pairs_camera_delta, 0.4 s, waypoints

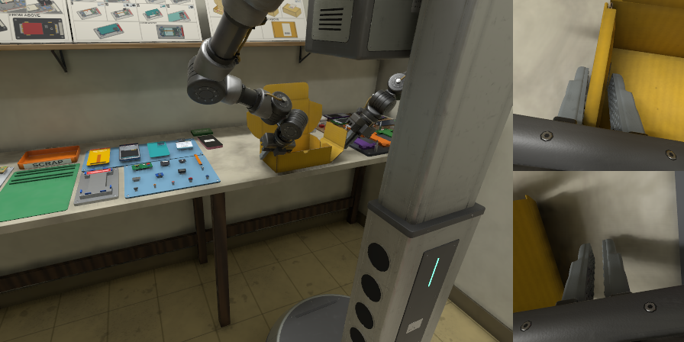R 351 -106 1205, -58 72 38, 78 34 53, 10. L 35 -54 1105, -40 44 81, 90 2 43, 22. Base. Camera 463, 1 -90 -44

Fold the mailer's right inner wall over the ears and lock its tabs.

R: position x=-5 y=-3 z=+1 rotation rx=-0.3 ry=-0.1 rz=+0.2 grip=+3 | L: position x=-2 y=+8 z=+6 rotation rx=+1.7 ry=+0.0 rz=+1.0 grip=-2 | base forward=+0 left=+0 turn_left=+0.0
